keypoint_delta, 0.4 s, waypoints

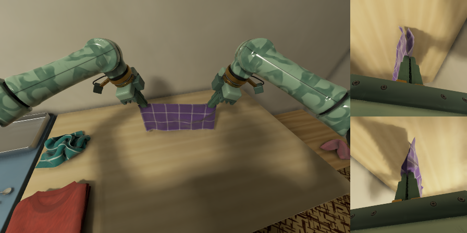R 133 331 438, -31 92 24, -1 25 -97, 2. L -115 331 440, 31 92 25, -2 -26 97, 2. Base. Head 0 42. Camera 1281, 0 67 74, 100 0 0

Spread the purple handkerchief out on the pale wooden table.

R500500501500501495500499504 L500500500500502496500500505 B500500500
